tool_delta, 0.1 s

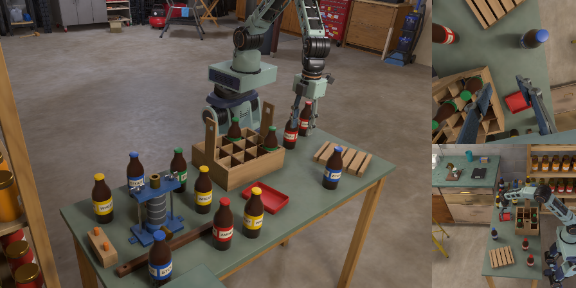R 332 555 1141, -1 100 0, 62 1 -79, 58. Base. Camera 779, 2 49 87, 100 -5 0

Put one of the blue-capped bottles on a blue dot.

R523547500499500500500 B500500500
